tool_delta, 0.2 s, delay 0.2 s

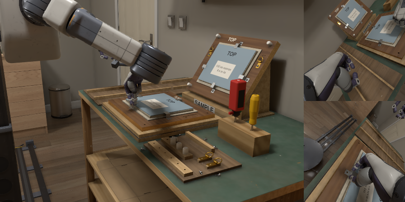R -81 411 1275, 12 98 -17, -44 20 87, 6, tips 15 31 125, 16 61 126, 7 44 69, -10 41 61, -22 40 55. L -215 290 1605, 0 100 0, -100 0 -3, 5, tips 18 -33 106, 18 -61 108, 6 -43 74, -10 -40 66, -22 -39 60. Base. Camera 493, 0 30 95, 100 0 0

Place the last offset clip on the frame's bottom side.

R499501506498502504494t501505499i501495499m500500500r500500500l500500500 L500500500500500500501t500500500i500500500m500499500r500500500l500500500 B500500500
